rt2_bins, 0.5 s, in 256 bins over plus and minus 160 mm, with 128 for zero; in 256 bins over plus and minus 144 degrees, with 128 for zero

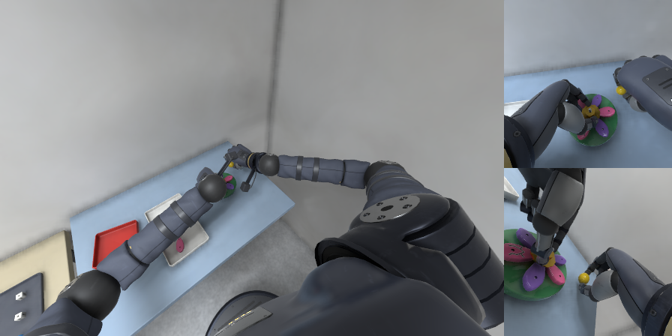R 586 -248 35, 51 -2 -86, 78 42 46, 9, tips 16 30 124, 15 64 125, 6 45 63, -10 42 56, -22 42 51. L 531 -165 36, 17 -44 -88, -94 -34 -1, 14, tips 17 -27 124, 16 -67 125, 6 -43 71, -10 -40 62, -21 -40 56. Base. Camera 116 -42 588, 55 -36 -75, -54 -84 0

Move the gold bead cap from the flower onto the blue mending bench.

0 128 128 128 128 128 128 255 127 128 128 128 128 128 128 128 128 128 129 127 128 128 128 128 128 152 128 128 128 255 127 137 132 126 118 133 128 128 124 128 128 126 128 128 126 128 128 128
